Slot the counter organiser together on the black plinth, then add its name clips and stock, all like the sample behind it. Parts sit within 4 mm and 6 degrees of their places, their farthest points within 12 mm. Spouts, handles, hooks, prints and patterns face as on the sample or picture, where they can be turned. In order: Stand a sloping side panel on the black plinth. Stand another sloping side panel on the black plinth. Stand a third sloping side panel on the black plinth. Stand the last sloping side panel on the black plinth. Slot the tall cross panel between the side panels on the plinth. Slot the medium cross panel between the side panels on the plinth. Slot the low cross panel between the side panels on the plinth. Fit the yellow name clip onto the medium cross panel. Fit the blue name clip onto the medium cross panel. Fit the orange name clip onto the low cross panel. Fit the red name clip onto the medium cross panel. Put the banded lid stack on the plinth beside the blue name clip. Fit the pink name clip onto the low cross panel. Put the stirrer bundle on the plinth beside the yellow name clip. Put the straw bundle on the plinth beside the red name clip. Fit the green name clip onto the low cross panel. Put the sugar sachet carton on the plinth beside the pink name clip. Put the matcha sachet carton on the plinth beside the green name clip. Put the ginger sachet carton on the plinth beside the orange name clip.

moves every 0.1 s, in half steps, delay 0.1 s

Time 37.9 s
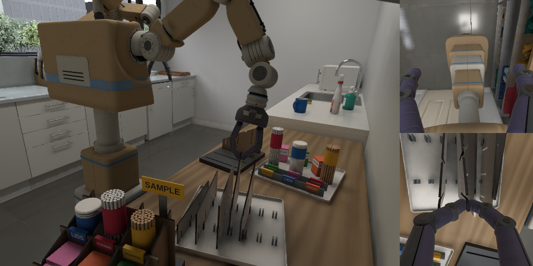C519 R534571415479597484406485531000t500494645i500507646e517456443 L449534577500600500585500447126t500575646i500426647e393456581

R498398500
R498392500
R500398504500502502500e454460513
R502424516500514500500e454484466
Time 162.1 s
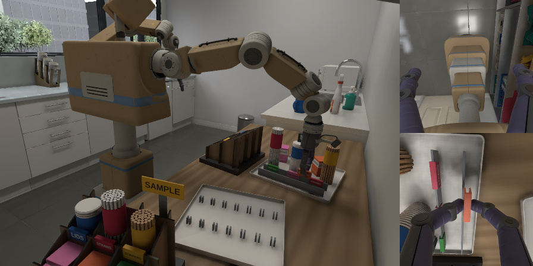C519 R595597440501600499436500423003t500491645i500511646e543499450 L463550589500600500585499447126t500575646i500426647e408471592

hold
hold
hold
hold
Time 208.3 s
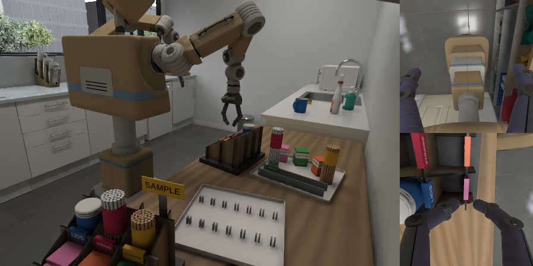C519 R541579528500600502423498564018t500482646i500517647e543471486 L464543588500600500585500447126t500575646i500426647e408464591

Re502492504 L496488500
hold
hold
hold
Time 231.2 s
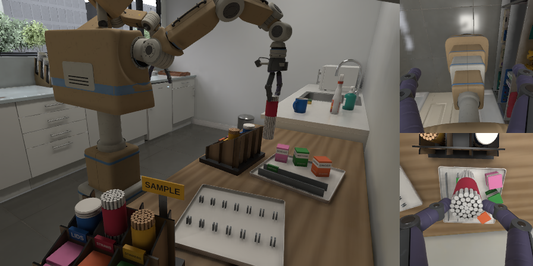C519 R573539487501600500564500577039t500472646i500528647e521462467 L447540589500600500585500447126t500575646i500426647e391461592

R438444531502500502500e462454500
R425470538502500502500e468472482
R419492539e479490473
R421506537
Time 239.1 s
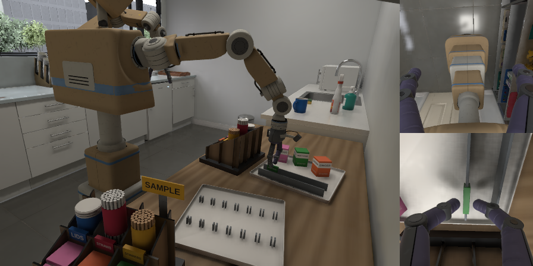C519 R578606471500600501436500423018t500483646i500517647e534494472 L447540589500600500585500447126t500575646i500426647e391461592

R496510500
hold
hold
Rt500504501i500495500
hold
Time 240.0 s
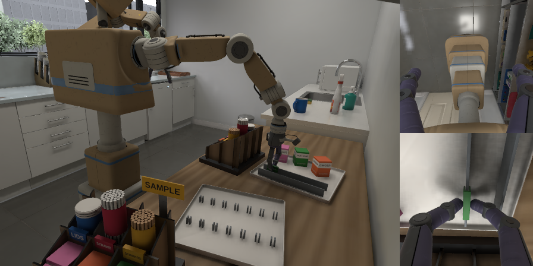C519 R578609471500600501436501423008t500488646i500512647e534497472 L447540589500600500585500447126t500575646i500426647e391461592

Rt500508495i500486493
Rt500517490i500474485
R496494500t500523487i500467480
R496484500
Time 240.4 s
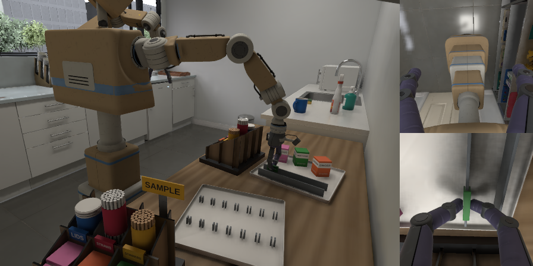C519 R578609471500600501436501423004t500490645i500510646e535497472 L447540589500600500585500447126t500575646i500426647e391461592

R496472500
R496464500i500469481
R496464500
R494476497
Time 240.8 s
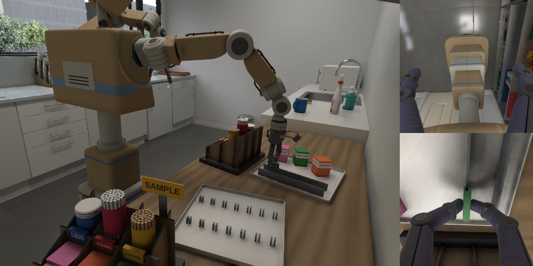C519 R578604472500600501436501423003t500490645i500510646e534493471 L447540589500600500585500447126t500575646i500426647e391461592

R496488498
hold
hold
R492474503500504500500
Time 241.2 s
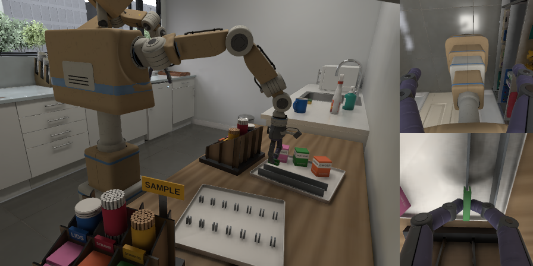C519 R578602471500600501436501423003t500490645i500510646e534491471 L447540589500600500585500447126t500575646i500426647e391461592

R485448506500508500500
R472424515500518500500
R457410519500530500500
R449404522500534502500
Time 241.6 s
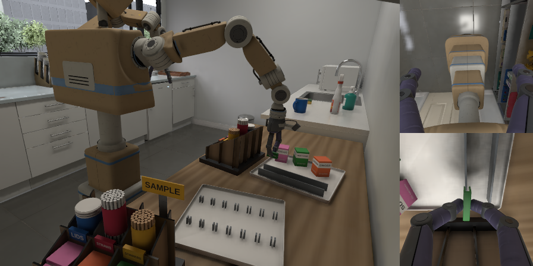C519 R576592473501600501430501428003t500490645i500510646e531481469 L447540589500600500585500447126t500575646i500426647e391461592

R447402524500538502500
R445404524500540502500e454426499
R443408526500540504500
R436416531500546504500e453446487
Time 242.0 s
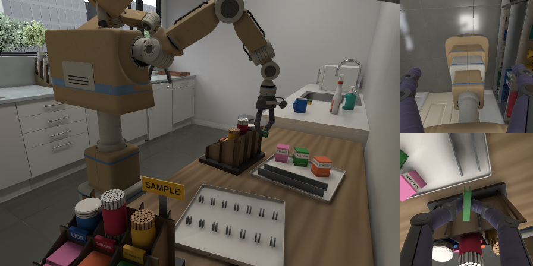C519 R565572478501600501413502450003t500490645i500510646e521463466 L447540589500600500585500447126t500575646i500426647e391461592

R431430536500550504500e460468465
R429454536500552504500e475492457
R427476536500554504500e490510461
R429492536498554504500e499512476
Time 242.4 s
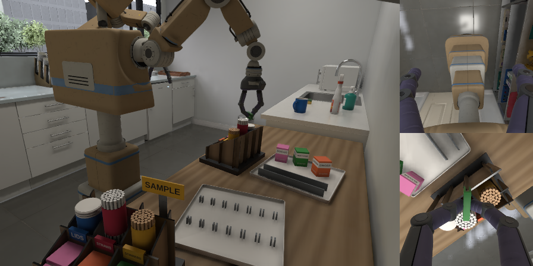C519 R551558486500600501401500485003t500490645i500510646e511454459 L447540589500600500585500447126t500575646i500426647e392461592

R429506536498552504500e507510493
R429526538500552502500e518516502
R427548538500552502500e533528512
R432568532500550502500e548542524
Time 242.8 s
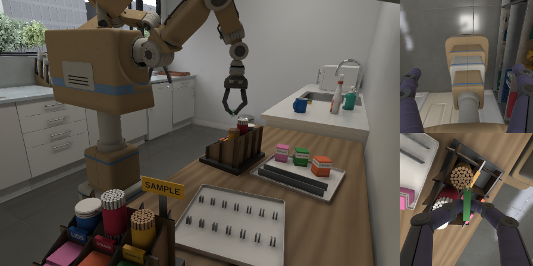C519 R536560494499600500403499525003t500490645i500510646e511457455 L447540589500600500585500447126t500575646i500426647e392461592

R436580531500548502500e557554533
R447584526502540502500e558564539
R457586519502532502500
R475570509500518500500
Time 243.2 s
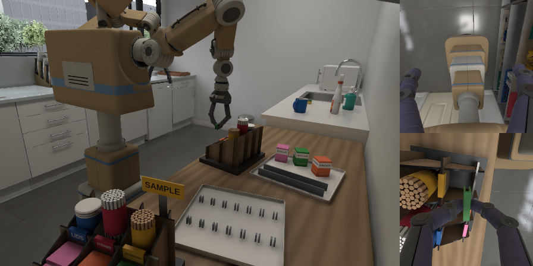C519 R523577501498600500418498557003t500490645i500510646e523468463 L447540589500600500585500447126t500575646i500426647e392461592

R488550503
R494524499
R496506500
hold
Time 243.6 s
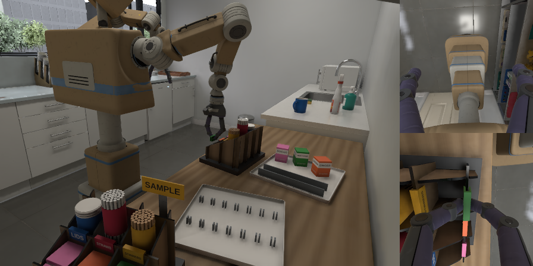C519 R520589502498600500422498563003t500490645i500510646e529478467 L447540589500600500585500447126t500575646i500426647e391461592

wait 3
R498496500
hold
R498496500
hold
hold
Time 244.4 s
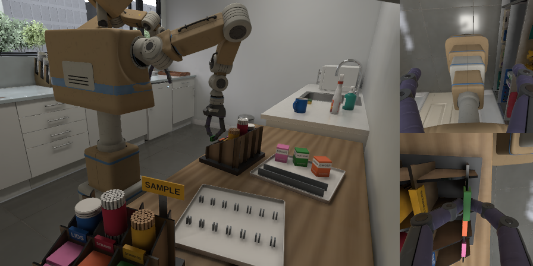C519 R520590502498600500422498563003t500490645i500510646e529478467 L447540589500600500585500447126t500575646i500426647e392461592

R498506498502502498500
R496514498504502498500
R496516498
R498514498
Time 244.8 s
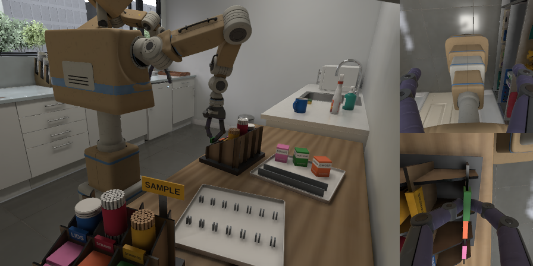C519 R520592502498600502423497564003t500490645i500510646e530480466 L447540589500600500585500447126t500575646i500426647e392461592

R498514500
R496516500
R496520498
R498522498
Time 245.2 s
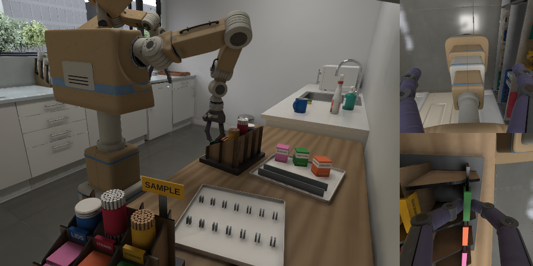C519 R520596502498600502423497564003t500491645i500510646e531483467 L447540589500600500585500447126t500575646i500426647e392461592

R498522500
R498520498
R498518498
hold
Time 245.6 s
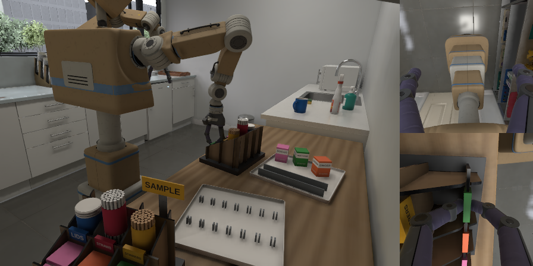C519 R520599502499600502423498563002t500491644i500510644e532486468 L447540589500600500585500447126t500575646i500426647e392461592

R498506498
R498496498
R498496498
hold
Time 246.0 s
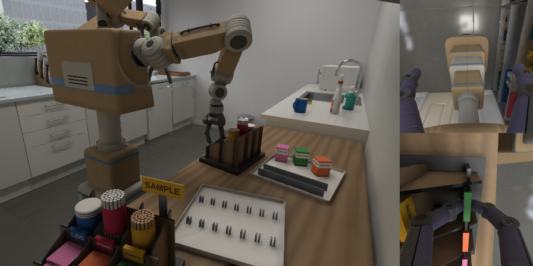C519 R520598502498600502423497563003t500491644i500510645e532486468 L447540589500600500585500447126t500575646i500426647e392461591

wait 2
Rt500516493i500475488
Rt500505498i500491497
Rt500499500i500501500
Rt500497500i500503500
Rt500497500
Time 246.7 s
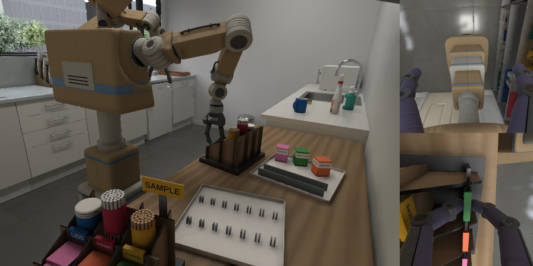C519 R520598502498600502423497563005t500490645i500512646e532485468 L447540589500600500585500447126t500575646i500426647e392461592

hold
R496496500i500501500
hold
hold
Rt500497500i500501500
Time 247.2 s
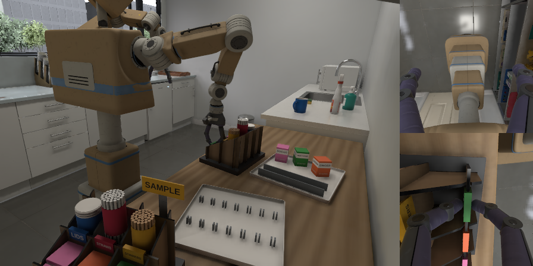C519 R520598502498600502423497564011t500487645i500514645e532486468 L447540589500600500585500447126t500575646i500426647e392461592

Rt500496501i500502501
Ri500503501
R498492500t500498501
R498478500
R496460498t500499500
